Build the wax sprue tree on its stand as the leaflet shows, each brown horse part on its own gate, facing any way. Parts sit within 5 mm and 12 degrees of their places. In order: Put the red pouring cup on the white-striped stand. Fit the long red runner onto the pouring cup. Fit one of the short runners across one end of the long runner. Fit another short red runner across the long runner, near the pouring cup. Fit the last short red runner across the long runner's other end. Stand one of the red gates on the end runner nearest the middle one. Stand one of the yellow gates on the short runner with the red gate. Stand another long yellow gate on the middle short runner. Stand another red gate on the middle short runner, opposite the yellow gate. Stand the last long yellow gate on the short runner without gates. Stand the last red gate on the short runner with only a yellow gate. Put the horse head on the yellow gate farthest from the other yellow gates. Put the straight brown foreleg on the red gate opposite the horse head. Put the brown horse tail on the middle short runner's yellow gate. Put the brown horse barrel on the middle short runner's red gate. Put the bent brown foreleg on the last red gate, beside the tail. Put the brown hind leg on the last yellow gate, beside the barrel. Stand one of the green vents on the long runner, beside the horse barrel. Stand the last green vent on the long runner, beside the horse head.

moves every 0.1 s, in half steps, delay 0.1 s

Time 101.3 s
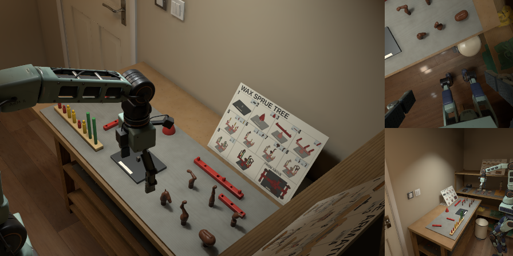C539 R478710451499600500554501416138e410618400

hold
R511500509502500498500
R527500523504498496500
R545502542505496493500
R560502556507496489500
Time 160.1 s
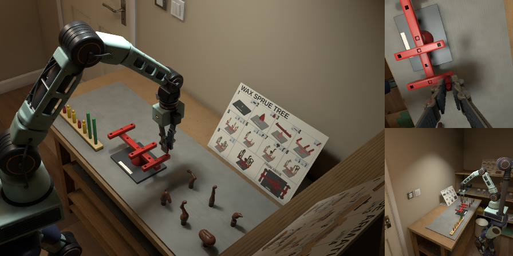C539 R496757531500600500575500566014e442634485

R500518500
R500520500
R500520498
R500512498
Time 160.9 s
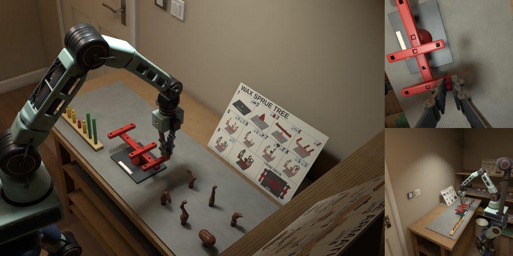C539 R495761531500600500575500566014e444635486

R500500500
R500500500500500500513
hold
hold
hold
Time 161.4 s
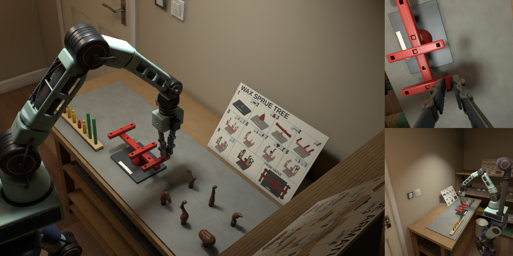C539 R495761531500600500575500566027e444635486

hold
hold
R500480500
R500458500
R500438500
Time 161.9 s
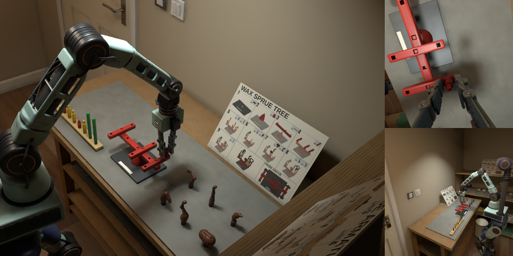C539 R495757531500600500575500566027e442634485

R492432505
R468444521
R440464541
R421484553
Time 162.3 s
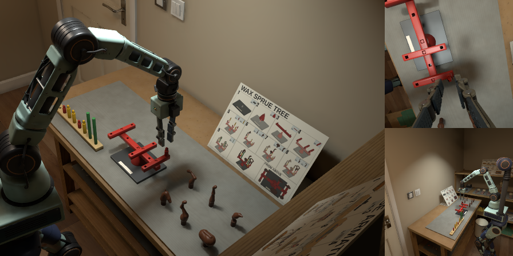C539 R489745536500600500575500566027e434629484

R414496557
R414502557
R412502558
R412502558
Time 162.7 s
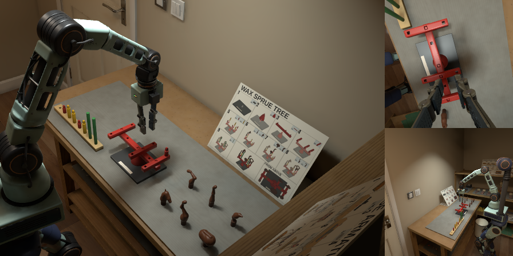C539 R472744547501600500575500566027e427627487

R412502558500498502503
R410502560
R412502558
R412502558
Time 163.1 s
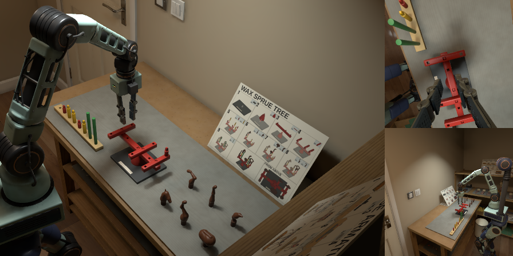C539 R450745561500600499575500566030e422627493

R412502560
R412502558
R412500558
R412500558502500502500
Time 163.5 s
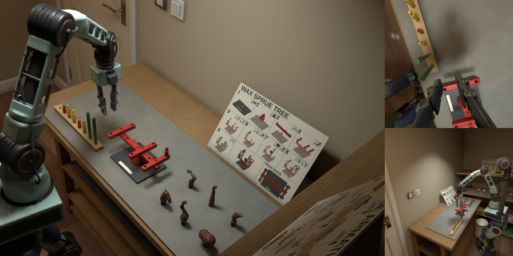C539 R430745574500600499575501566030e418629500

R412502560e474512539
R414502557
R412502558
R414502557502500500500
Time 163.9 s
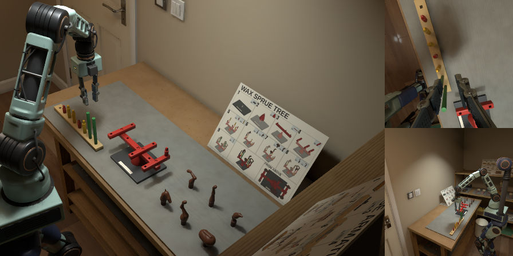C539 R410745587500600499575501566030e413633510

R414504557
R419518553
R428536546
R447554534
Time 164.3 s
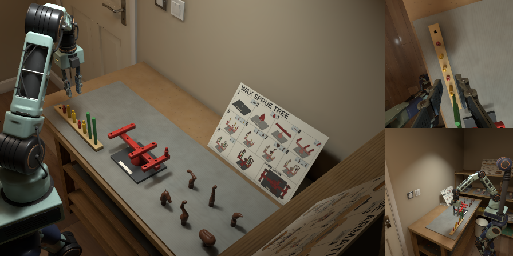C539 R392750598500600499575500566030e407640521

R472562521
R487556509
R496540504
R500520500
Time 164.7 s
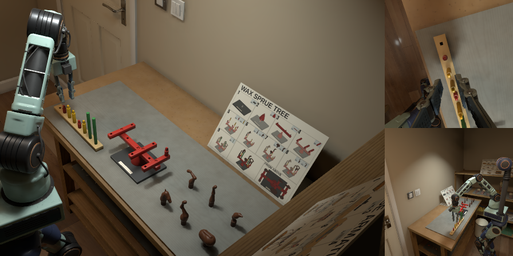C539 R388761601500600499575500566030e405646528

hold
hold
hold
R500516500
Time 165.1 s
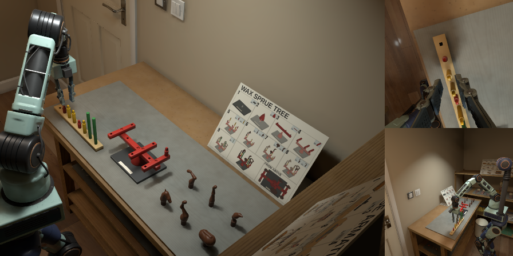C539 R389762601500600500575500566030e405646528

R500532500
R500544500
R500550500
R500544500
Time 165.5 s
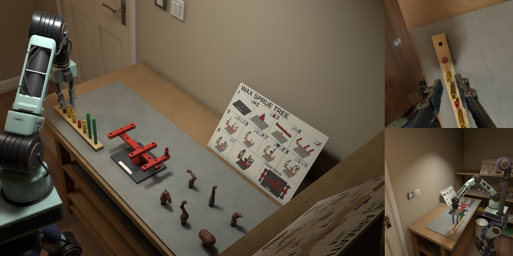C539 R389771601500600500575500566030e405650532

R502534500
R502526500
R500518500
R500508500
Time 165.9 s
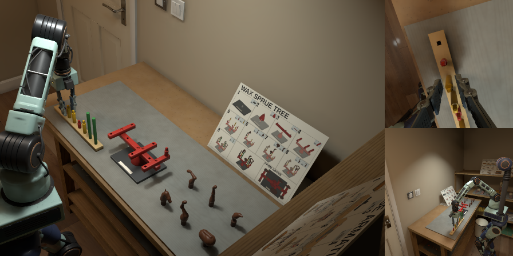C539 R389777601500600500575500566030e405653534

R500502500
hold
R500500500500500500470
hold
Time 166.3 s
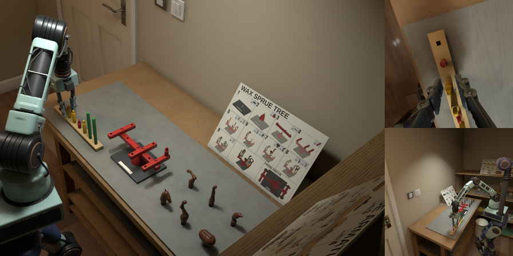C539 R389778601500600500575500566029e405653534

hold
hold
hold
hold
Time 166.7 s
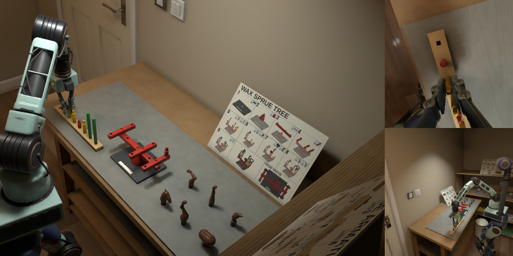C539 R389778601500600500575500566014e405653534

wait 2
R500482500
R500462500
R500444500
R500432500
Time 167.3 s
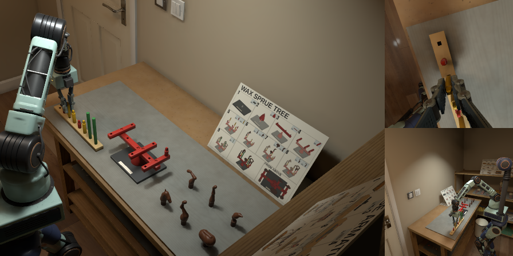C539 R389770601500600500575500566014e406649531

R500426500
R500424500
R500422500
R504424498
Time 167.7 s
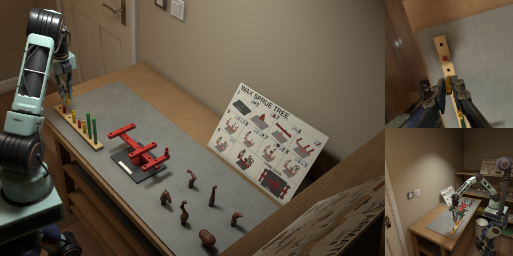C539 R389753601500600500575500567014e405643524

R511422491
R520428480
R538442462
R555458446
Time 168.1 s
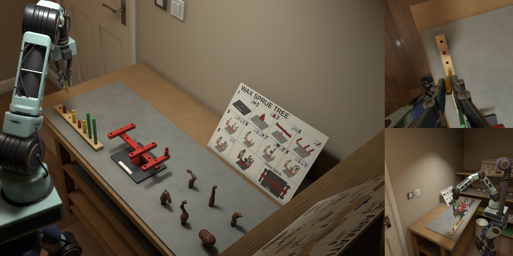C539 R395737595500600501575500567014e407635515

R567480435
R571498432
R575508430
R573508430
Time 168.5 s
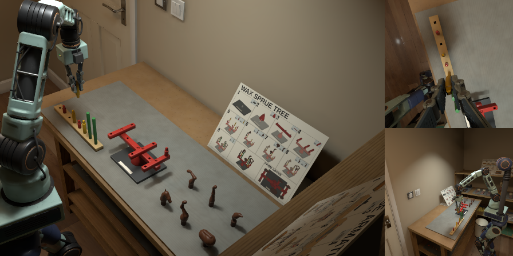C539 R409736582500600501575500566014e410628502

R575508426
R575508426
R575510428
R575510430
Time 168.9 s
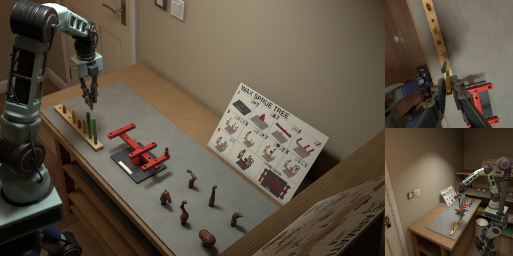C539 R425738566500600501575500566014e411623490

R575508428
R573506430
R575508428
R575510428498500498500
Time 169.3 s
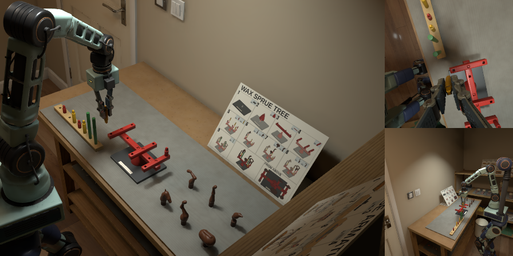C539 R444740548500600501575500566014e411621482

R573508428
R571508428
R573508428498500500500
R573508430
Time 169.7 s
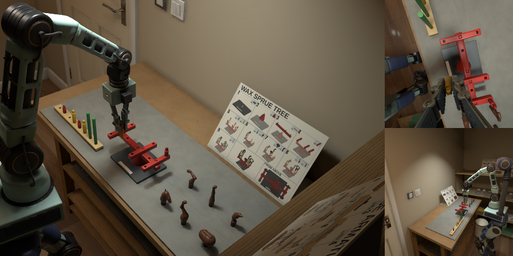C539 R458741534499600501575500566014e413621478

R575508430
R571510430
R560518441
R549528453
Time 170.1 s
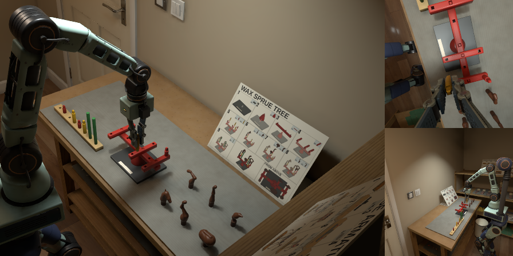C539 R473744519499600501575500566014e418621476

R529534473
R513534487
R504520496
hold
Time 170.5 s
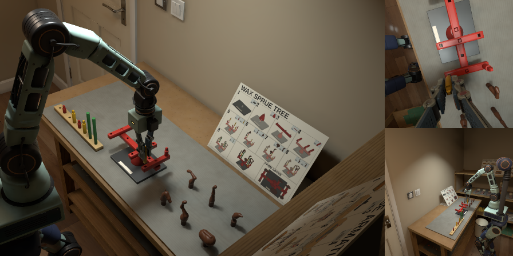C539 R477751515500600500575500566014e423623477

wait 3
R500500502
hold
R500500502
hold
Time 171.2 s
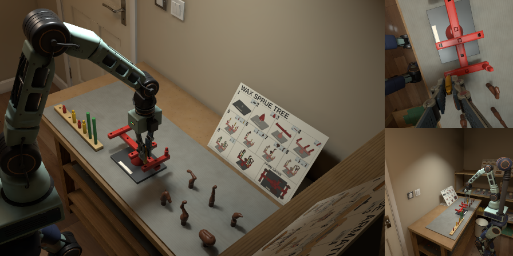C539 R477751516500600500575500566014e423623477

hold
R500510498
R502520498
R502522498
R500520500
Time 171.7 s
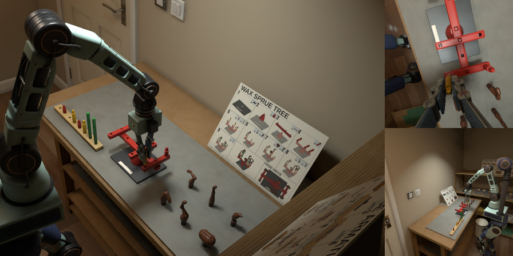C539 R478754515500600500575500566014e425624478

R498520500
R498520500
R498514500
hold
